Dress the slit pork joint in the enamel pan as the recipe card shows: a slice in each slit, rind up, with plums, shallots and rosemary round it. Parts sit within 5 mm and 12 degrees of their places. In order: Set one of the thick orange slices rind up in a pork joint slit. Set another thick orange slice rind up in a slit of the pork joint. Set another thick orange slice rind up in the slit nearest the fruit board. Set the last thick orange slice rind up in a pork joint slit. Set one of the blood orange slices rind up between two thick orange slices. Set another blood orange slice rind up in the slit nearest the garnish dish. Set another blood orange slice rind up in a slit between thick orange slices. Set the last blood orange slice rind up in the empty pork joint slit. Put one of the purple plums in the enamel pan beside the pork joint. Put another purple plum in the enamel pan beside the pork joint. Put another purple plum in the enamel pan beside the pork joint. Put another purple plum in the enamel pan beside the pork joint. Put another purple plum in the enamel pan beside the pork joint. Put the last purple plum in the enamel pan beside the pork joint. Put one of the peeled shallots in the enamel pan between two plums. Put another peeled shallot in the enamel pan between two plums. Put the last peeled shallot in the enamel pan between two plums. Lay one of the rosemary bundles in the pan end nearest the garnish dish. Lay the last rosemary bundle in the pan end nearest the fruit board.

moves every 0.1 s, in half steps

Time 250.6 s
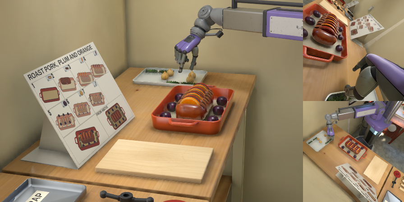C520 R532638739491599506424497435025t515517622i515579623m506536587r491531578l481532570e574588741

R529524607503526496500
R520522580504516498500
R512518552502508499500t500501500
R507518530
R506512515t500502499i500502500l501500500
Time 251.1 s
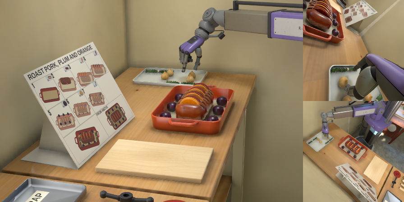C520 R537644760494600508415500448024t515519622i515579623m506536587r491531578l481532570e578593755

Rt500507499i500497500m501499496r501499496l501500497
R503500501t499500500i500502500m501500500r500500499l501500500
Rt500498501i500501500m500500501
Ri500501500
Rt500498500
Rl500501501
